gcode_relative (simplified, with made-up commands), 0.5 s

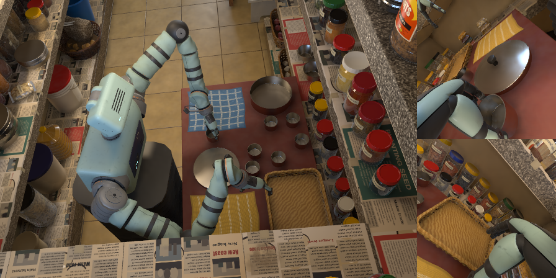R 551 -110 1041, 0 0 -100, 100 0 0, 81, tips 13 -10 103, 18 89 104, 3 90 105. L 341 245 852, 0 0 -100, -62 78 0, 38, tips 13 -3 105, 13 -71 106, 5 -37 59. Base. Camera 567 -635 2270, -14 51 -85, 99 10 -11

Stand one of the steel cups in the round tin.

T1 G91 G1 X-0.4 Y-0.1 Z0.2
T2 G91 G1 X10.7 Y11.1 Z73.4 A0.3 B0.0 C10.6 S22.7
T2 M100 (thumb) 0.4 -1.0 -0.4
T2 M100 (index) 0.8 0.8 -0.9
T2 M100 (middle) 0.0 -0.1 -2.6
